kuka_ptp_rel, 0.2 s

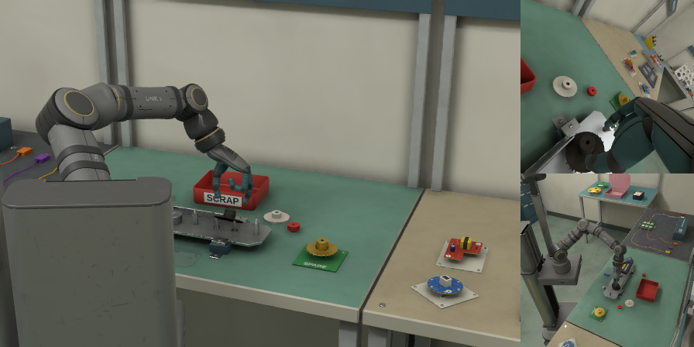R joints -34 52 -73 89 20 66 70, 470 -192 941, -2 11 -99, -28 -96 -10, 31, tips 13 10 104, 12 69 106, 5 37 62. Torso joints 514. Base. Camera -1179 -163 1664, 92 -5 -38, -5 -100 0

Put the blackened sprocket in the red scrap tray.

PTP_REL {A1 0.15, A2 0.90, A3 0.97, A4 0.92, A5 0.65, A6 -1.52, A7 0.41}
GRIP(23.1)
SET_thumb({thumb_x -0.1, thumb_y 6.0, thumb_z -0.6})
SET_index({index_x 0.0, index_y -4.6, index_z -0.4})
